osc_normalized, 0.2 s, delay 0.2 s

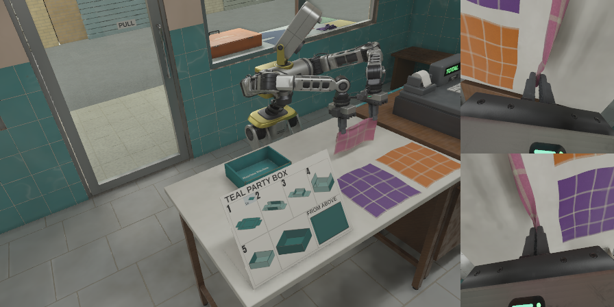R 527 -59 990, 13 0 -99, 99 -1 13, 2. L 529 131 993, 14 0 -99, -99 0 -14, 9. Base. Camera 1422 -1055 1732, -76 37 -54, 50 86 -10

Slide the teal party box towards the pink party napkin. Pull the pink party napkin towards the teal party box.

[0.056, -0.124, -0.005, -0.005, -0.036, 0.002, 0.95, 0.063, -0.122, -0.003, -0.011, -0.032, 0.000, 0.89, 0.000, 0.000, 0.000]
